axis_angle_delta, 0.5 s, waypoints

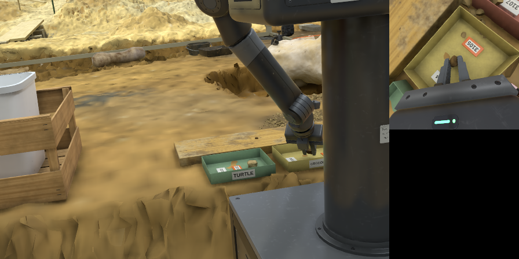R 530 -99 30, 52 -34 -78, -56 -83 0, 18. Camera -752 417 531, 95 -12 -28, -15 -98 -10

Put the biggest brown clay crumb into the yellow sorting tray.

position: 0.0 0.0 -0.9; rotation: 0.62 0.50 -0.61 0.1; gripper: 3.6
